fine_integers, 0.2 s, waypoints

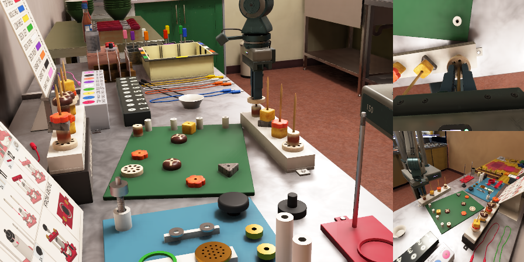R 443 -137 97, 1 1 -100, 5 -100 -1, 13. Base. Camera 690 975 422, -7 -93 -35, -99 10 -5
44337,-13668,9663,-31346,-830,-81,1293,0,0,0

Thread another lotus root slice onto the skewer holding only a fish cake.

44223,-13640,9006,-31399,-856,39,1293,8,0,5
